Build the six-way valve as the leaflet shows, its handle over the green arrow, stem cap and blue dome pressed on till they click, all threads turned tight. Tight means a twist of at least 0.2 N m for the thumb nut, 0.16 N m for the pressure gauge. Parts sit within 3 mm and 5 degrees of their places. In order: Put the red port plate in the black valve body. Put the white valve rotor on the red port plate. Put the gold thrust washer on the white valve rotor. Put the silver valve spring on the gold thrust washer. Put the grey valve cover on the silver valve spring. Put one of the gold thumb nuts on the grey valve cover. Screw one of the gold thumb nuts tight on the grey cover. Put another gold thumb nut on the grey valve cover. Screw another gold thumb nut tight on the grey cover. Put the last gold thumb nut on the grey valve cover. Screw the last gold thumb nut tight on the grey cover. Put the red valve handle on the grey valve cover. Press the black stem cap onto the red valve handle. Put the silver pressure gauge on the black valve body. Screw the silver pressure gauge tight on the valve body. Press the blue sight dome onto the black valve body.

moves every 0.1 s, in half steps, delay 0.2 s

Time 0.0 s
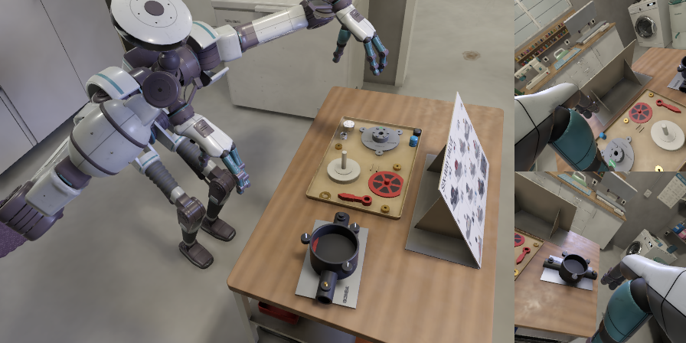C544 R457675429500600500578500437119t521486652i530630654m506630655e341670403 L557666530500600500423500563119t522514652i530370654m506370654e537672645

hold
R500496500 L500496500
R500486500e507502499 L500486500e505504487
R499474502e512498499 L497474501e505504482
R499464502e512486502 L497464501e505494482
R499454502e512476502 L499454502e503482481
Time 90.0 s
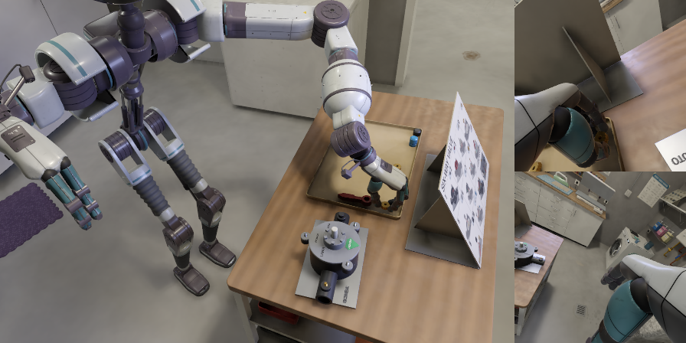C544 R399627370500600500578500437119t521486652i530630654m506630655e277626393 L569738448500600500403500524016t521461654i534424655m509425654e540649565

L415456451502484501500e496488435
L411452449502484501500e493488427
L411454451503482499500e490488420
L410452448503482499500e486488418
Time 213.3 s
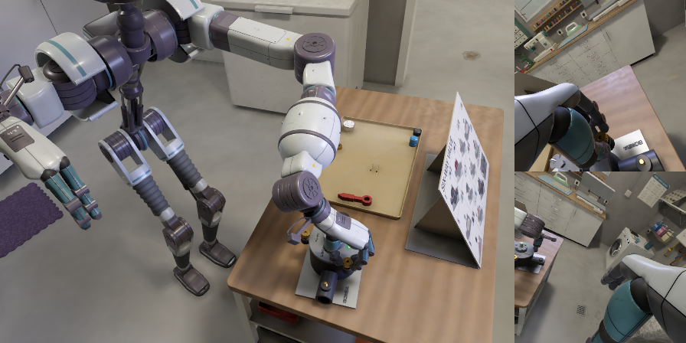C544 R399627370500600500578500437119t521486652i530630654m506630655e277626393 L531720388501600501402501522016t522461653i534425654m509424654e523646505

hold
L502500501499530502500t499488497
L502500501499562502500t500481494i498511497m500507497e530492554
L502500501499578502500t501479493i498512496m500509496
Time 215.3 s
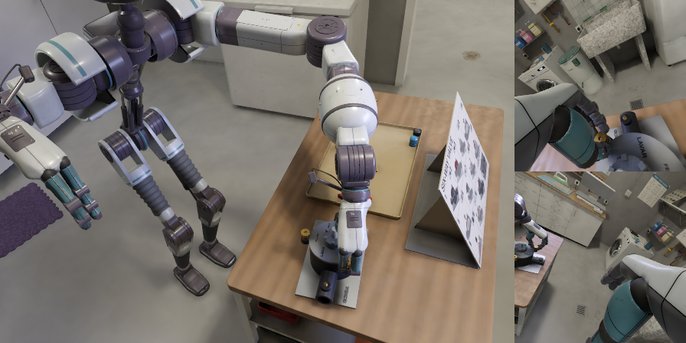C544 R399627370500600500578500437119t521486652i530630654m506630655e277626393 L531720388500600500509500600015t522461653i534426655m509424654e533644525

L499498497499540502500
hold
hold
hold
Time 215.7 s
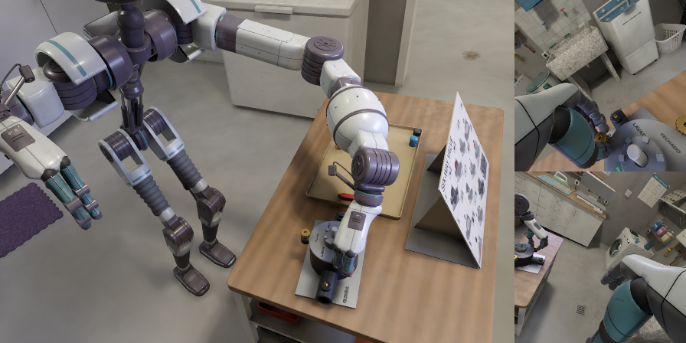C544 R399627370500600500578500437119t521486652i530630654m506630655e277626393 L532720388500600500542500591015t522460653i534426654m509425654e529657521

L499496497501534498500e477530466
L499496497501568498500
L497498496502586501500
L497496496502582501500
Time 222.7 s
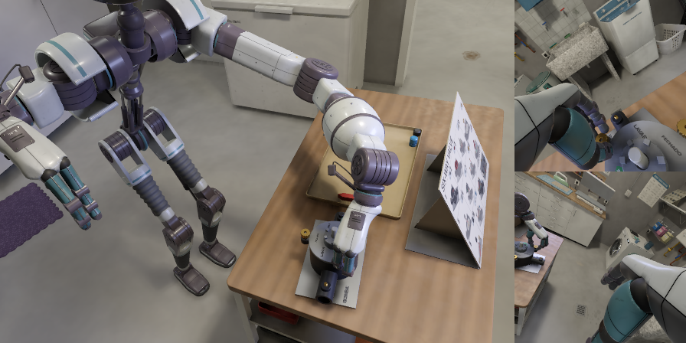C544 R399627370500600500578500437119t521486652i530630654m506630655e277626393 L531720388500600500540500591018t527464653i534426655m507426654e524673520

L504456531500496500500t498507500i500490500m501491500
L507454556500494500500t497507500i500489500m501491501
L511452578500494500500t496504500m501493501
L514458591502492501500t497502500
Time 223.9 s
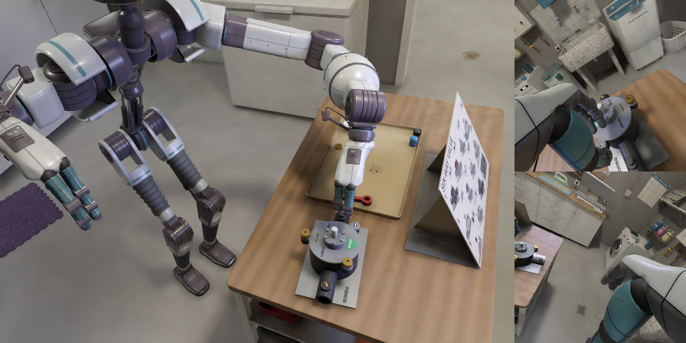C544 R399627370500600500578500437119t521486652i530630654m506630655e277626393 L536708430500600500528500596036t522470653i534414654m509414654e535670562

L515530609502490501500e490492614
L515528609501490503500e484490613
L515532609501490503500e480490611
L515530609500490500500e476482611
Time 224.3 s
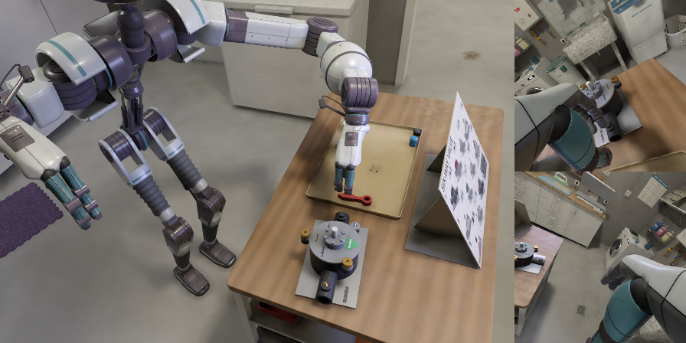C544 R399627370500600500578500437119t521486652i530630654m506630655e277626393 L539714452501600500521500598036t522470653i534414654m509414654e534670586

L515530609502490501500
L515526609502490501500
L513530608501492503500
L515530609500492500500
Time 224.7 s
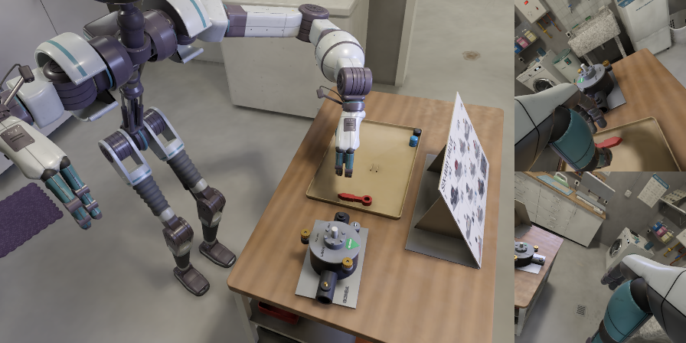C544 R399626370500600500578500437119t521486652i530630654m506630655e277626393 L542719472501600500515500599036t522470653i534414654m509414654e528667609

L515530609500490500500
L515530609502490501500
L515530609502490501500
L513528604500490500500
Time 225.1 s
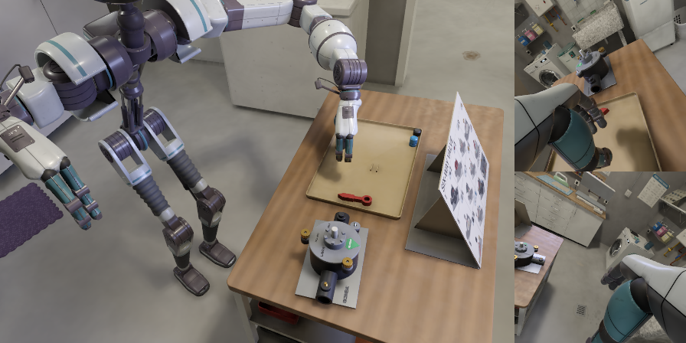C544 R399627370500600500578500437119t521486652i530630654m506630655e277626393 L544725495501600500508500600036t522470653i534414654m509414654e520660629

L512526594499492502500
L511520578502494501500
L510514555502494501500
L506510532
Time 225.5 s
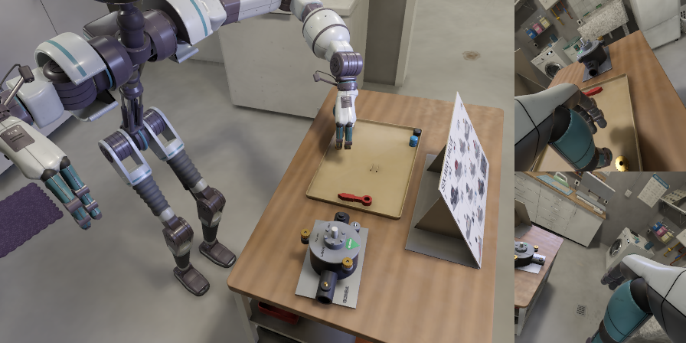C544 R399627370500600500578500437119t521486652i530630654m506630655e277626393 L546731516500600499501500600036t522470653i534414654m509414654e511649645

hold
L501502503
hold
hold
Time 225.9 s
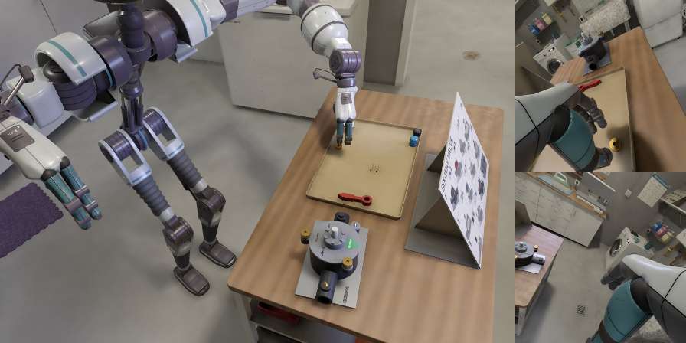C544 R399627370500600500578500437119t521486652i530630654m506630655e277626393 L548733524500600500499500600036t522470653i534414654m509414654e508644649

L495510502
L490520502
L487534502
L487540502
L492538503
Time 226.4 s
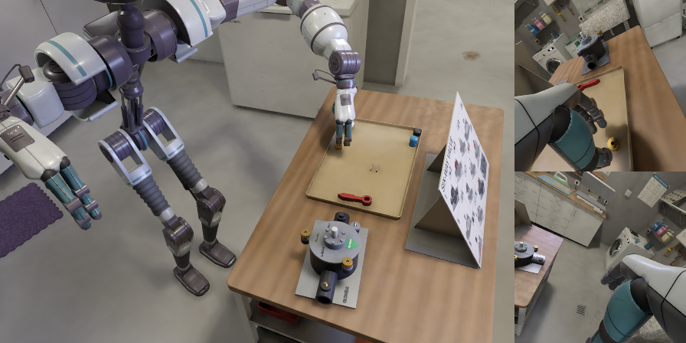C544 R399627370500600500578500437119t521486652i530630654m506630655e277626393 L547735525500600500499500600036t522470653i534414654m509414654e508645649

L497528501
L500518500
L500514500
L500508500
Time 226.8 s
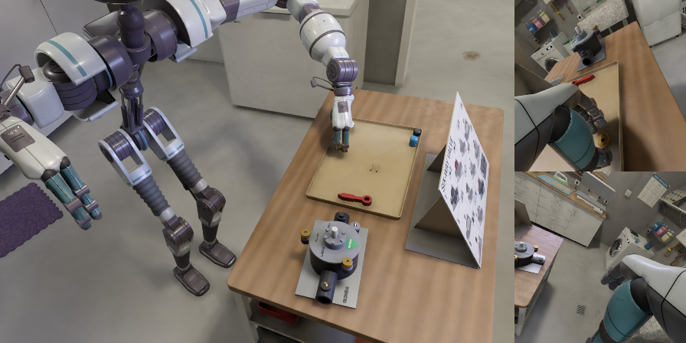C544 R399627370500600500578500437119t521486652i530630654m506630655e277626393 L545742525500600500499500600036t522470653i534414654m509414654e508647648

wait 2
Lt499498500i500501500m500501500
Lt499495500i500504500m500505500
hold
Lt500496500i500504500m500505500
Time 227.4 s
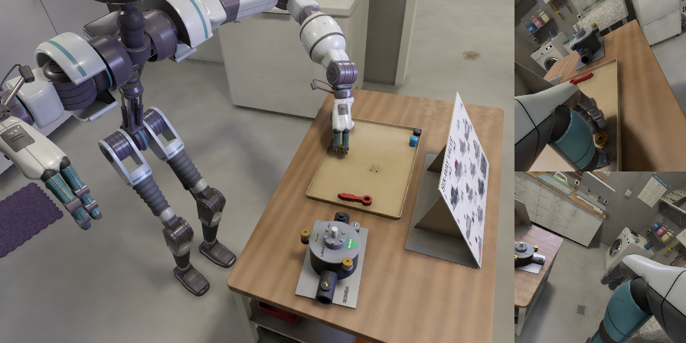C544 R399627370500600500578500437119t521486652i530630654m506630655e277626393 L545744525500600500499500600036t522470653i534414654m509414654e508648648

Lt500496500i500504500m500505500
Li500504500m500505500
Lt500497500i500504500m500505500
Lt500501500i500504500m500505500
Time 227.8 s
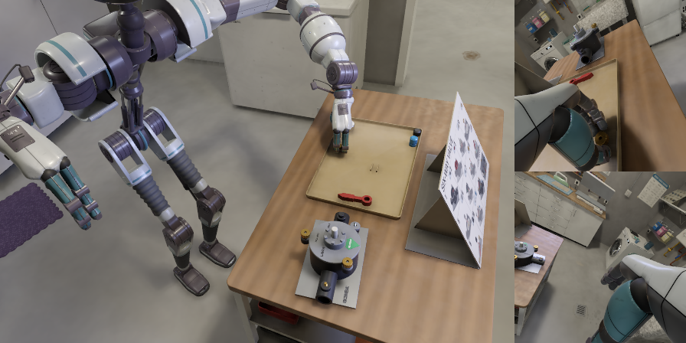C544 R399627370500600500578500437119t521486652i530630654m506630655e277626393 L545744525500600500499500600026t521465653i534418654m509419654e508648648

Li500504500m501500500
Li500505500
Li500505500
Lt500496499i499501499m500503499
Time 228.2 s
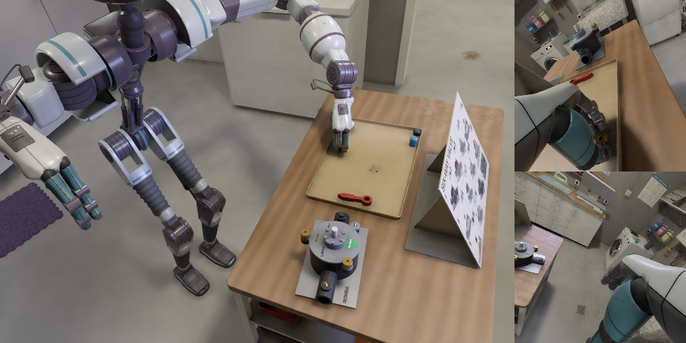C544 R399627370500600500578500437119t521486652i530630654m506630655e277626393 L545744525500600500499500600020t521465653i534424655m509424655e508648648

Lt501491498i499501499m499505499
Lt501492499m499504499
hold
Lt500493499i499503499m500503499
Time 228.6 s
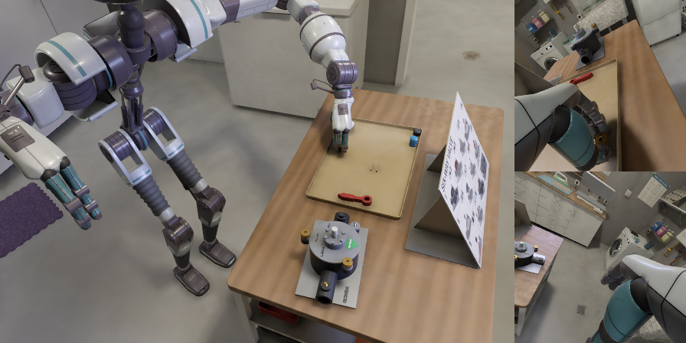C544 R399627370500600500578500437119t521486652i530630654m506630655e277626393 L545744525500600500499500600019t521465653i534425655m509424654e508648648

Lt500492498i499504499m500504499
hold
Lt500491498i500505499m500505498
L500498500
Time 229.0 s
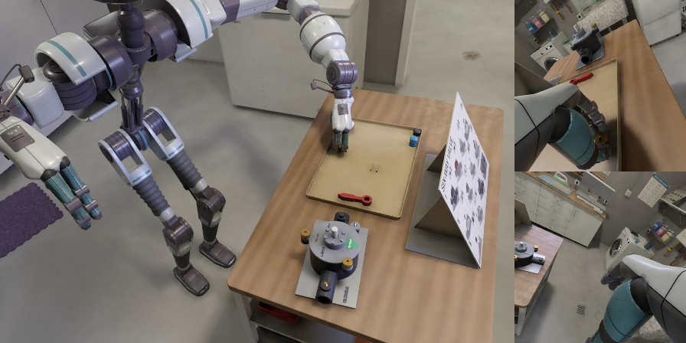C544 R399627370500600500578500437119t521486652i530630654m506630655e277626393 L545744525500600500499500600018t522463653i533425654m509425654e508648648

L499488497
L499474493498496499500
L498466474498486499500
L497468453500474500500
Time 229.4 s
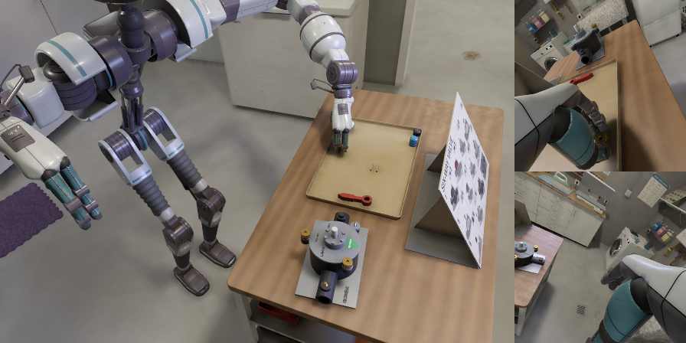C544 R399627370500600500578500437119t521486652i530630654m506630655e277626393 L545744525500600500499500600017t521463653i534425655m509425654e508648648

L495474432502464501500t500490497m500505498e521522473
L497476419502458501500t500488497i499505498m500506498e527536462
L495476407500452500500t500487497i499506498e529560450
L494474400501446498500m499507497e531580433
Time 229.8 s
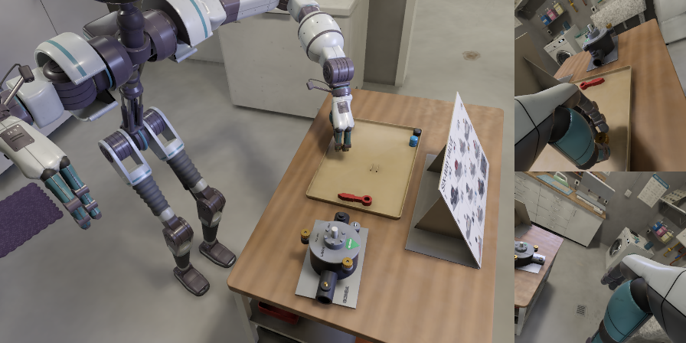C544 R399626370500600500578500437119t521486652i530630654m506630655e277626393 L545737517500600500482500598017t521463653i534425655m509425654e510649646

L493472393499442497500
L497468390499440497500
L495472389501440498500
L495470389502440496500
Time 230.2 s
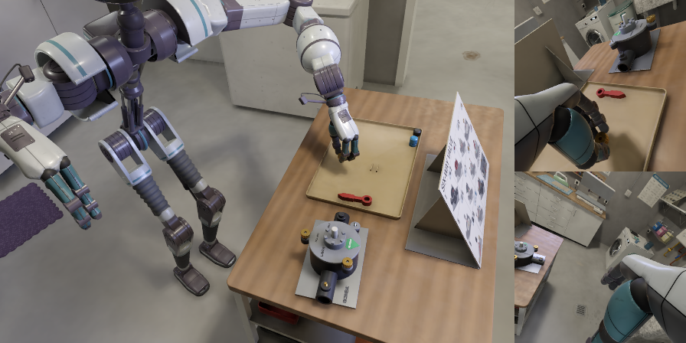C544 R399626370500600500578500437119t521486652i530630654m506630655e277626393 L544732499499600500453499588016t521462653i534426654m509425655e517663633

L493472388502440496500e532580343
L492472390502440496500e526566333
L492472390503442499500e524542325
L492472390503442499500e515530320
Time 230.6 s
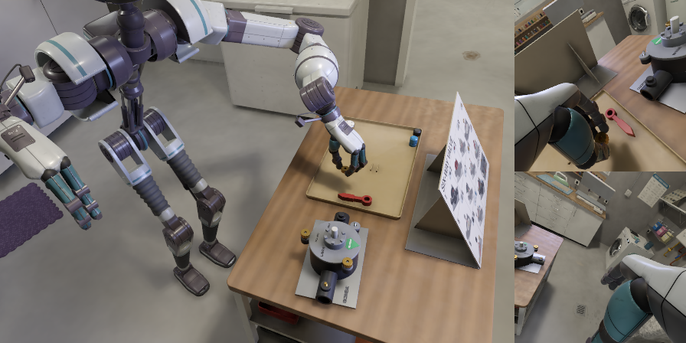C544 R399627370500600500578500437119t521486652i530630654m506630655e277626393 L543726474499600499417500556016t521462653i534426654m509426654e524681605

L495472389504442497500e503524317
L492474390504442497500e490520316
L493474401504446497500e482508335
L492480417503456499500e483492365
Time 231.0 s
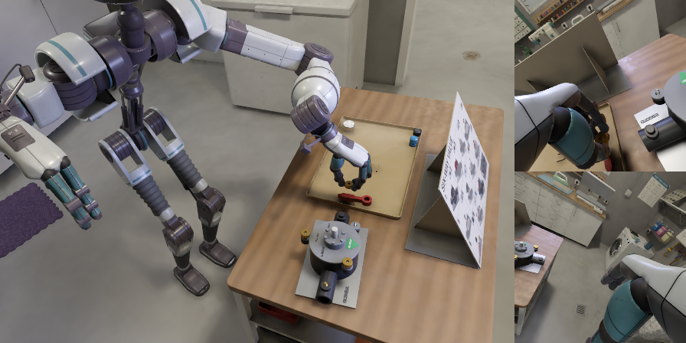C544 R399627370500600500578500437119t521486652i530630654m506630655e277626393 L543720452499600499402499518016t521462653i534426654m509426654e527689570

L492482428503462499500e505446392
L494484429503462499500e522396401
L499484425501460498500e522372397
L498488431500462500500e507392404
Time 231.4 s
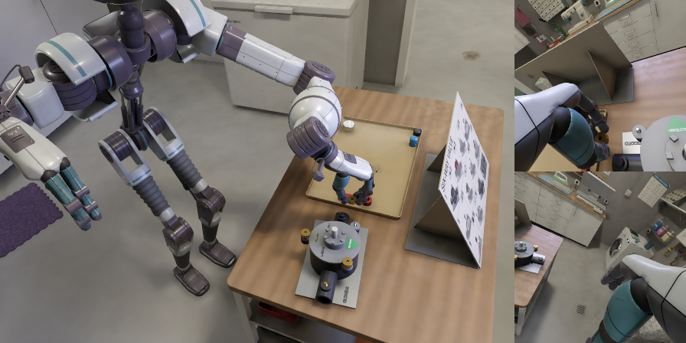C544 R399627370500600500578500437119t521486652i530630654m506630655e277626393 L541716434499600500401499484016t521462653i534426654m509426654e526686542

L497496449500470500500e495432427
L498498470500482500500e492466455
hold
L501500498
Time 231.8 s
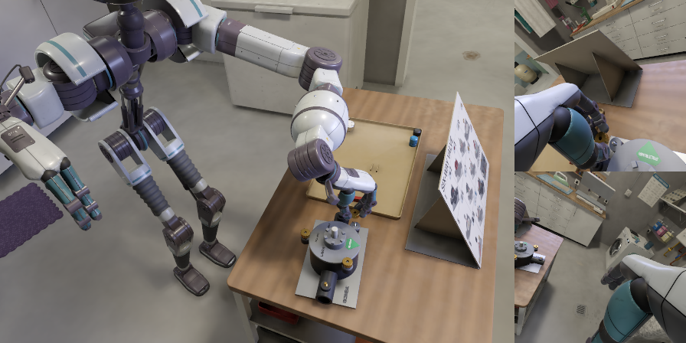C544 R399627370500600500578500437119t521486652i530630654m506630655e277626393 L541714421500600500408500461016t521462653i534426654m509426654e528665523

Lt501492498i499504499m500505498
L500500500
L500504500
L501514498e502494501
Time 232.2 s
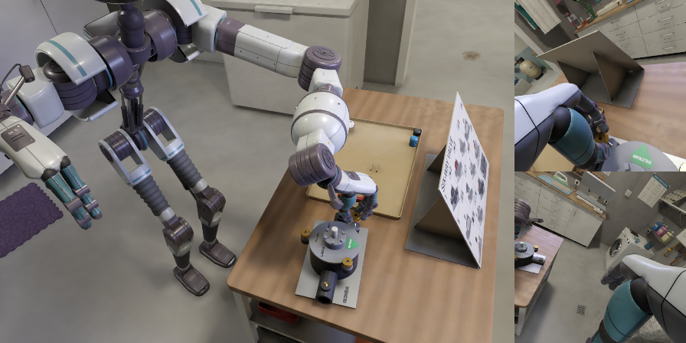C544 R399626371500600500578500437119t521486652i530630654m506630655e277626393 L541714419500600500410500456017t521462653i534426654m509426654e527664521

L503520499e504488502
L502516501t500490497e504486500
L500514500t500489497i499505498m500506498e504488502
L500512500t500491498i499504499m500505499e504488502
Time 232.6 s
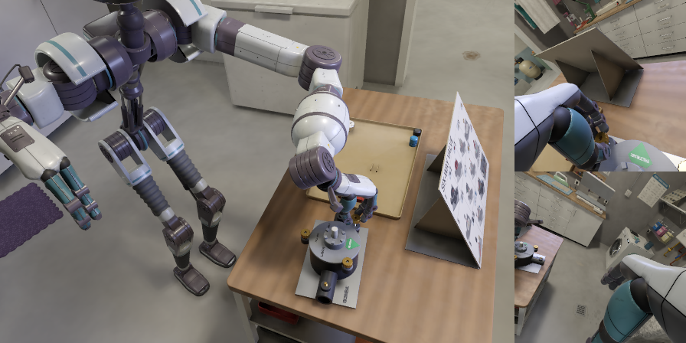C544 R399627370500600500578500437119t521486652i530630654m506630655e277626393 L541716419500600500410500457017t521463653i534425655m509426654e528663521

L500512500e504486502
L502514501m500505498e504486500
L502508501t501490497e503488499
Lt501488497i499504499e502494501
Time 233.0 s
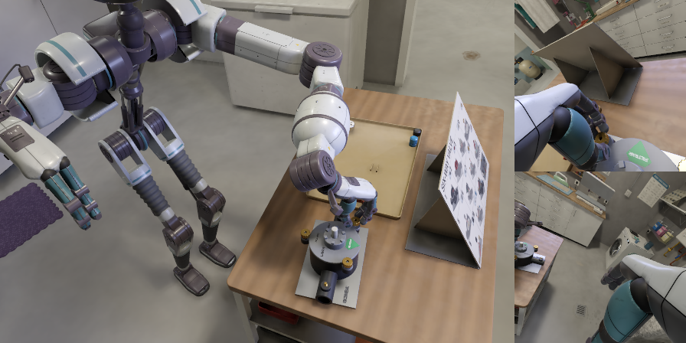C544 R399627370500600500578500437119t521486652i530630654m506630655e277626393 L541719419500600500410500457017t521463653i534426655m509426655e528660521

Lt501486496i499505498m499505498
hold
hold
L500502500500502500500m500505498e502492501
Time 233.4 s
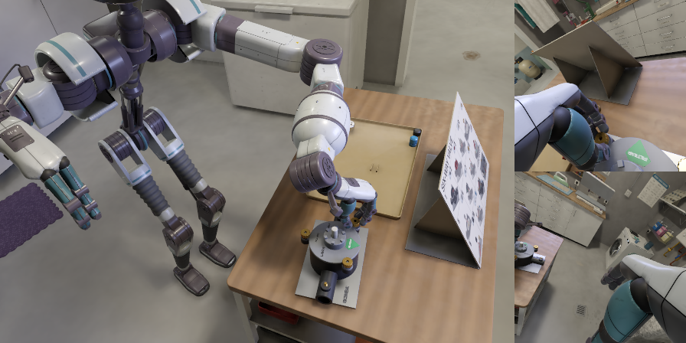C544 R399627370500600500578500437119t521486652i530630654m506630655e277626393 L541719419500600500410500457016t521463653i534426654m509427654e529658520

L500502500500506500500e505482503
L500502500500518500500e511468513
L502502501500534500500
L502500501500564500500e527472557
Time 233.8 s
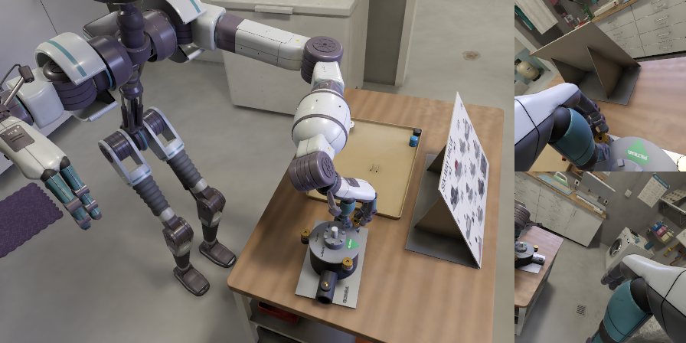C544 R399627370500600500578500437119t521486652i530630654m506630655e277626393 L541719419500600500409500459016t521463653i534426654m509427654e529657521

L502502501499588502500
L501502503499600502500
L501502503497604501500
L500502500497604501500
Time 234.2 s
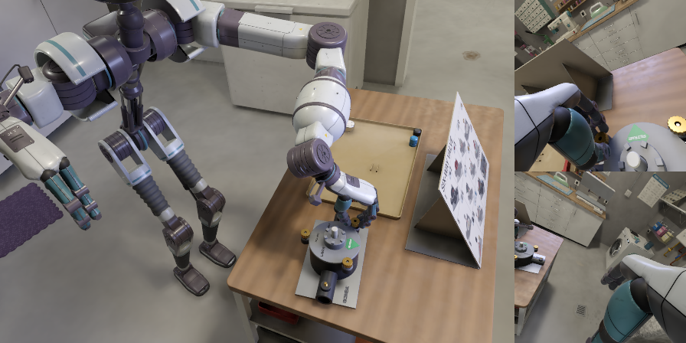C544 R399627370500600500578500437119t521486652i530630654m506630655e277626393 L541719418500600501400500507016t522463653i534426654m509426654e534651531

L499502502497602501500e520490592
L499502502496596503500
L499502502498590504500
L500500500498580504500t499488497i499507498e506486537
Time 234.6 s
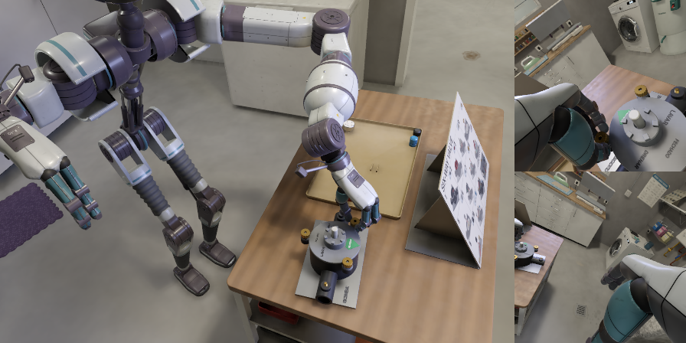C544 R399627370500600500578500437119t521486652i530630654m506630655e277626393 L541720418501600501424500564016t522462653i534425654m509426654e539649549

L500500500496572503500
L499500502496566503500
L499500502498564504500
L500500500499564502500
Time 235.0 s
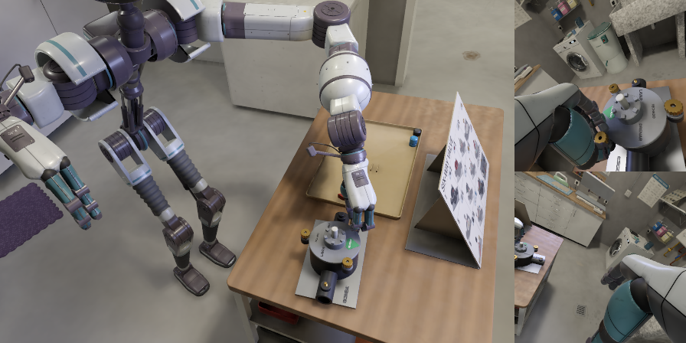C544 R399627370500600500578500437119t521486652i530630654m506630655e277626393 L541719418501600501471500596016t521462653i534425654m509426654e540646557

L500500500499564502500
L500500500499564502500
L500500500502570501500e482572457
L500500500502578501500t500489497i498507498m500508497e472596438
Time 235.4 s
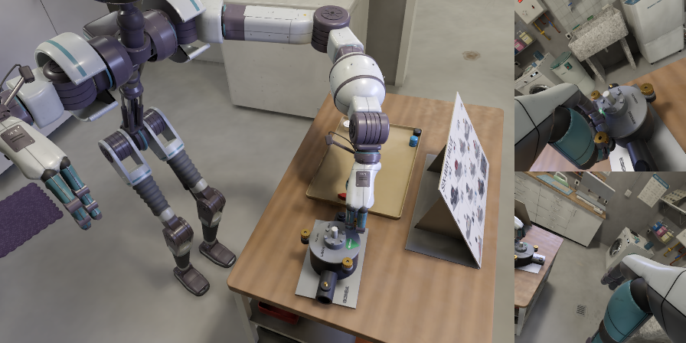C544 R399627370500600500578500437119t521486652i530630654m506630655e277626393 L541720419501600500522500598016t521461653i534425654m509425655e539649556

L500500500502586501500e467578417
L500500500502594501500
L500500500503578499500
L500500500503542499500
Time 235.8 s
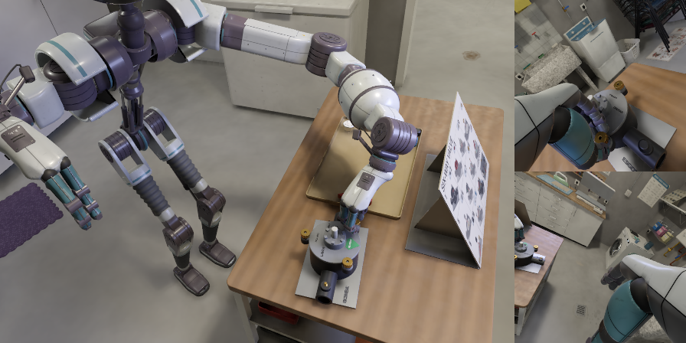C544 R399627370500600500578500437119t521486652i530630654m506630655e277627393 L541720418500600499571501570016t521462653i534425655m509425655e535664544

hold
L501498503503502499500t500492498i499504499m500505498
Lt500490498i499505499
Lt501489497m499507497
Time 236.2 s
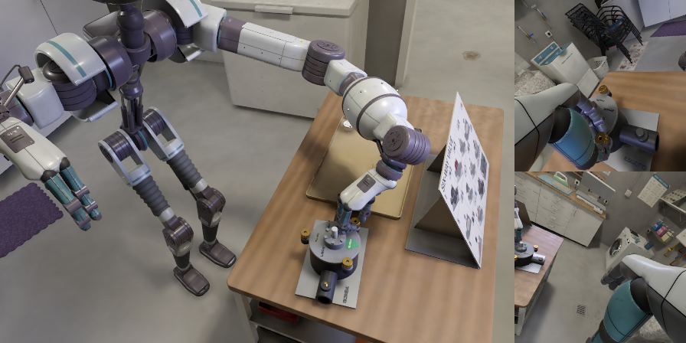C544 R399627370500600500578500437119t521486652i530630654m506630655e277626393 L541720418499600499587501548016t521462653i533426654m509426655e532665532

L502500501501498498500t500494499i500503499m500504499
L501500503501496498500t500500499i500500499m500501500
L501500503500490500500t500501500m500499500
L502500501500482500500t500501500i500499500
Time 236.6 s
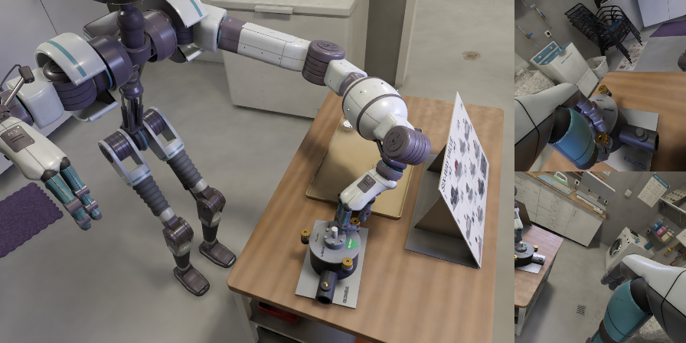C544 R399627370500600500578500437119t521486652i530630654m506630655e277626393 L541720418500600500588500548017t521462653i534425655m509425655e531664532

L502500501500462500500t500501500m500499499
L502500501501434498500i500498500m500499500e519502575
L501500503500416500500t500505500i499495500m500495500
L499500502498414499500t501504500i499492500m500492500
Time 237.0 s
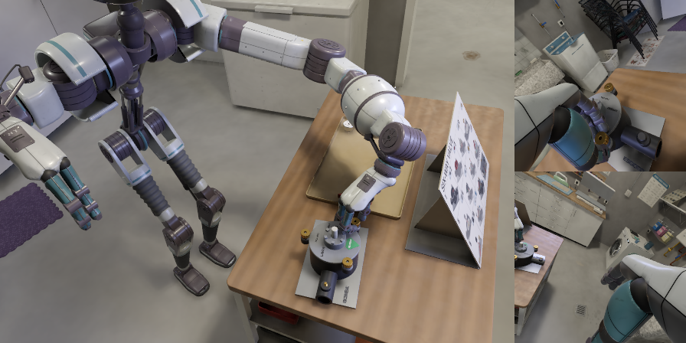C544 R399627370500600500578500437119t521486652i530630654m506630655e277626393 L541720418500600500580500560021t520464653i534424655m509424655e532665536

L499500502497418501500m500493499e515488575
L498500499497422501500t501499500i500497500m500497500
L498498499498426499500i501501500e505498546
L496500498496426498500m500501500
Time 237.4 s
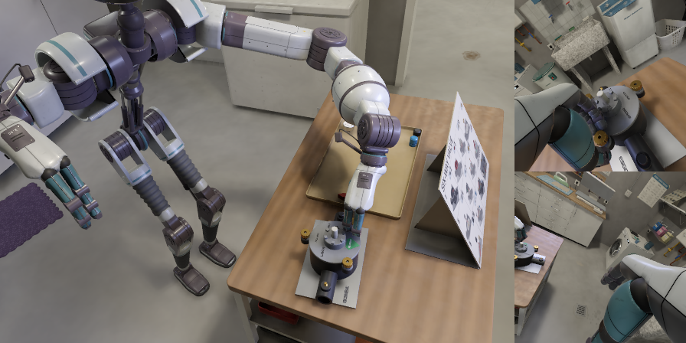C544 R399626371500600500578500437119t521486652i530630654m506630655e277626393 L541720419500600502534499594032t521468653i533416655m509416655e536664552

L498500499496426498500
L500498500498424499500
L498500499501420498500
L499500497499416497500
